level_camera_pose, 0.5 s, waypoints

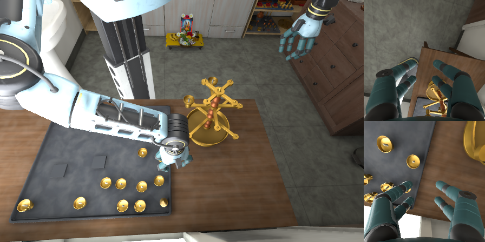R 0 570 184, 0 100 0, 95 1 31, 43, tips 19 -30 131, 19 30 130, -19 29 131, -19 -30 131. L 435 388 563, 0 100 0, 25 0 -97, 32, tips 19 24 131, 19 -24 131, -19 -24 131, -19 24 131. Base. Camera 686, 4 85 52, 100 -5 0
R500642296500600500595501531043t500500500i500500500m500500500r500500500 L609597391500600500525500403032t500500500i500500500m500500500r500500500 B500500500

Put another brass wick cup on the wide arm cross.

R487654284500600500595501531043 Li500499500r500501500
